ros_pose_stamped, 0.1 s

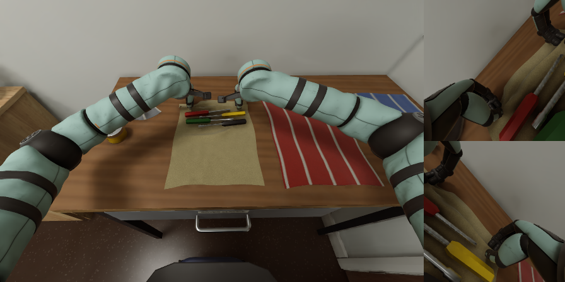R 648 -94 130, 6 -3 -100, 100 0 6, 5, tips 13 34 102, 17 51 104, 4 51 105. L 650 74 130, 1 0 -100, -100 0 -1, 1, tips 13 -35 102, 17 -47 104, 4 -50 104. Base. Head 0 39. Camera 210 0 525, 59 0 -81, 0 -100 0
right_pose: {position: {x: 0.6482, y: -0.0939, z: 0.1299}, orientation: {x: 0.708, y: 0.705, z: 0.009, w: 0.031}}
right_gripper: {position: 0.0045}
right_thumb: {thumb_x: 0.0132, thumb_y: 0.0340, thumb_z: 0.1022}
right_index: {index_x: 0.0173, index_y: 0.0510, index_z: 0.1041}
right_middle: {middle_x: 0.0036, middle_y: 0.0514, middle_z: 0.1046}
left_pose: {position: {x: 0.6502, y: 0.0743, z: 0.1298}, orientation: {x: -0.707, y: 0.707, z: -0.005, w: 0.005}}
left_gripper: {position: 0.0007}
left_thumb: {thumb_x: 0.0132, thumb_y: -0.0353, thumb_z: 0.1020}
left_index: {index_x: 0.0174, index_y: -0.0471, index_z: 0.1036}
left_middle: {middle_x: 0.0037, middle_y: -0.0500, middle_z: 0.1038}
base: {forward: 0.0000, left: 0.0000, turn_left: 0.000}
head: {pan: -0.002, tilt: 0.680}

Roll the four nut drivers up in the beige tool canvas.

right_pose: {position: {x: 0.6475, y: -0.0942, z: 0.1251}, orientation: {x: 0.708, y: 0.705, z: 0.007, w: 0.030}}
right_gripper: {position: 0.0000}
right_thumb: {thumb_x: 0.0137, thumb_y: 0.0380, thumb_z: 0.1012}
right_index: {index_x: 0.0173, index_y: 0.0466, index_z: 0.1036}
right_middle: {middle_x: 0.0036, middle_y: 0.0492, middle_z: 0.1040}
left_pose: {position: {x: 0.6495, y: 0.0743, z: 0.1240}, orientation: {x: -0.707, y: 0.708, z: -0.002, w: 0.004}}
left_gripper: {position: 0.0000}
left_thumb: {thumb_x: 0.0137, thumb_y: -0.0382, thumb_z: 0.1011}
left_index: {index_x: 0.0174, index_y: -0.0441, index_z: 0.1029}
left_middle: {middle_x: 0.0037, middle_y: -0.0494, middle_z: 0.1041}
base: {forward: -0.0001, left: 0.0000, turn_left: 0.000}
